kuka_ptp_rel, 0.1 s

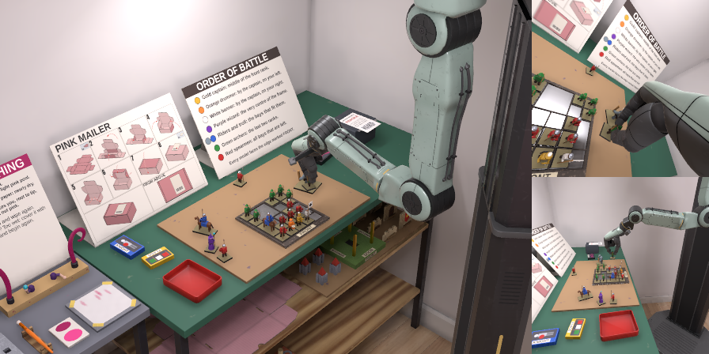R joints 46 -7 105 -22 -61 16, 349 -374 127, -15 -16 -98, 47 -88 7, 1, tips 20 41 148, 22 69 150, 8 54 76, -13 51 68. Torso joints 830. Base. Camera 287 1518 1370, 8 -83 -55, -100 -9 -1

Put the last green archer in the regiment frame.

PTP_REL {A1 -2.63, A2 2.00, A3 -2.04, A4 -4.13, A5 -4.23, A6 7.79}
GRIP(0.6)
